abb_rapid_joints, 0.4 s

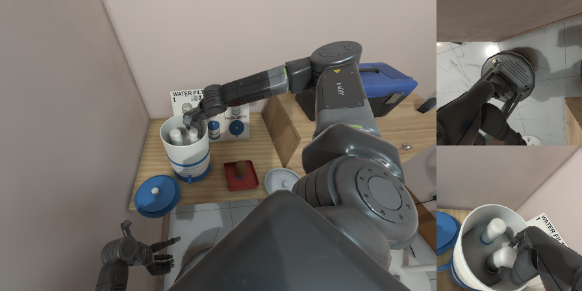R joints 103 62 -122 110 57 -42 56, 485 -280 247, -1 1 -100, 99 17 -1, 26, tips 16 20 124, 15 76 126, 6 45 63, -10 43 56, -22 42 51. L joints 1 12 -31 93 36 -91 115, 241 19 -19, -26 -83 -50, 12 -54 83, 96, tips 15 12 123, 21 -106 124, 4 -106 125, -13 -107 122, -28 -104 102. Torso joints 385. Base. Head -39 50. Camera 52 -50 733, 50 -41 -76, -63 -77 0
T_ROB_R: MoveAbsJ [102.9,61.9,-121.9,110.2,56.9,-42.4,56.2], vmax, fine, tool0;
T_ROB_R: g_MoveTo 25.5;
T_ROB_R: Set_thumb [15.6,20.3,124.2];
T_ROB_R: Set_index [14.8,76.5,125.5];
T_ROB_R: Set_middle [6.5,45.1,62.6];
T_ROB_R: Set_ring [-10.0,43.0,56.0];
T_ROB_R: Set_little [-21.8,41.5,51.1];
T_ROB_L: MoveAbsJ [0.6,11.8,-31.4,93.0,36.0,-91.4,114.5], vmax, fine, tool0;
T_ROB_L: g_MoveTo 96.0;
T_ROB_L: Set_thumb [15.1,12.0,123.1];
T_ROB_L: Set_index [21.1,-105.7,124.2];
T_ROB_L: Set_middle [4.0,-106.2,125.3];
T_ROB_L: Set_ring [-12.5,-106.9,121.6];
T_ROB_L: Set_little [-28.1,-104.4,102.2];
Set_torso [385.0];
Set_base [0.0,0.0,0.0];
Set_head [-39.4,49.7];

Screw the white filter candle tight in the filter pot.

T_ROB_R: MoveAbsJ [98.8,50.1,-117.0,110.8,50.5,-77.7,108.2], vmax, fine, tool0;
T_ROB_R: g_MoveTo 10.6;
T_ROB_R: Set_thumb [16.7,33.6,121.3];
T_ROB_R: Set_index [16.6,57.5,122.4];
T_ROB_R: Set_middle [6.5,44.7,63.0];
T_ROB_R: Set_ring [-10.1,43.3,55.8];
T_ROB_R: Set_little [-21.1,40.7,51.8];
T_ROB_L: MoveAbsJ [0.5,11.6,-31.2,92.9,35.8,-91.4,114.3], vmax, fine, tool0;
Set_base [-0.1,0.0,0.0];
